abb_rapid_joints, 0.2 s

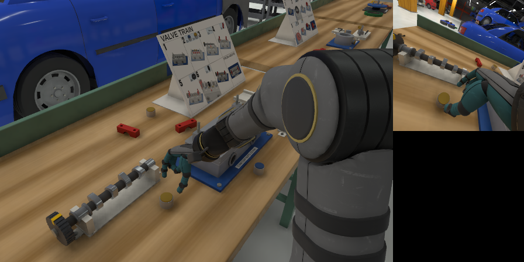R joints 39 11 0 122 62 38 -70, 435 -154 919, 6 35 -94, 98 -18 0, 32, tips 13 9 104, 13 70 105, 5 36 62. Torso joints 505. Base. Camera 81 190 1388, 53 -64 -56, -76 -65 3
MoveAbsJ [39.5,10.7,0.0,122.1,61.7,37.6,-69.9], vmax, fine, tool0;
g_MoveTo 31.7;
Set_thumb [12.7,8.9,104.3];
Set_index [12.7,70.2,105.0];
Set_middle [5.3,36.2,62.5];
Set_torso [504.7];
Set_base [0.0,0.0,0.0];

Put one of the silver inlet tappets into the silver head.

MoveAbsJ [39.4,12.4,0.6,122.4,64.1,35.8,-73.1], vmax, fine, tool0;
g_MoveTo 31.4;
Set_thumb [12.8,8.7,104.3];
Set_index [12.7,70.4,105.0];
Set_middle [4.8,36.3,62.9];
